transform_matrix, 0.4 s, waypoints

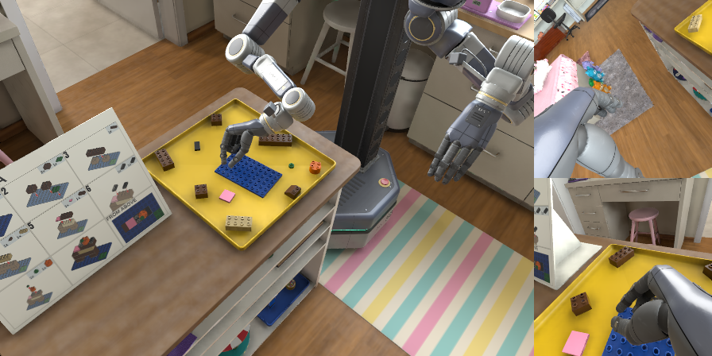R 589 -16 52, 69 14 -70, 20 -98 0, 0, tips 15 37 124, 16 58 126, 6 44 74, -10 40 66, -22 39 60. L 360 436 229, 0 0 -100, -100 0 0, 96, tips 15 12 123, 21 -106 124, 4 -106 125, -13 -107 122, -28 -104 102. Base. Camera 1109 572 916, -49 -42 -77, -68 73 3
right matrix: 0.690 0.203 0.695 0.589 0.144 -0.979 0.143 -0.016 0.709 0.001 -0.705 0.052; gripper: 0.000; thumb: 0.015 0.037 0.124; index: 0.016 0.058 0.126; middle: 0.006 0.044 0.074; ring: -0.010 0.040 0.066; little: -0.022 0.039 0.060
left matrix: 0.002 -1.000 0.001 0.360 -1.000 -0.002 0.004 0.436 -0.004 -0.001 -1.000 0.229; gripper: 0.096; thumb: 0.015 0.012 0.123; index: 0.021 -0.106 0.124; middle: 0.004 -0.106 0.125; ring: -0.013 -0.107 0.122; little: -0.028 -0.104 0.102
base: 0.000 0.000 0.000

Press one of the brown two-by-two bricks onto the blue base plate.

right matrix: 0.686 0.245 0.685 0.595 0.176 -0.969 0.171 -0.017 0.706 0.003 -0.708 0.056; gripper: 0.009; thumb: 0.015 0.026 0.124; index: 0.015 0.067 0.126; little: -0.021 0.039 0.059
left matrix: 0.003 -1.000 0.002 0.360 -1.000 -0.003 0.003 0.437 -0.003 -0.002 -1.000 0.229
